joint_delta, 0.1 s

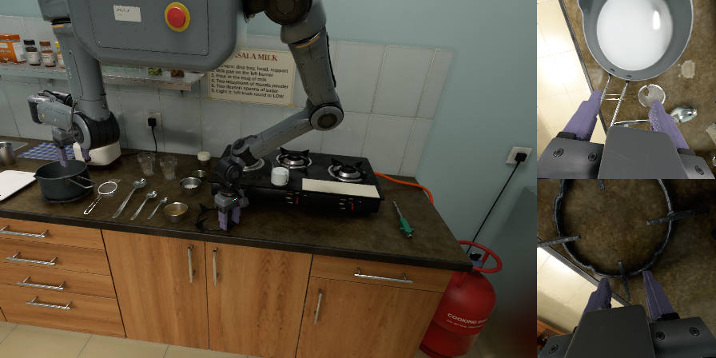R joints 29 26 -102 88 -38 -50 78, 176 -98 28, 0 0 -100, 81 -58 0, 47. L joints -6 -8 61 105 -67 -89 73, 241 484 180, 3 8 -100, 93 -38 0, 70. Torso joints 712. Base. Camera -712 -287 693, 88 6 -47, 10 -99 6

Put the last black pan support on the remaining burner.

R499497496490512506492483 B500500500
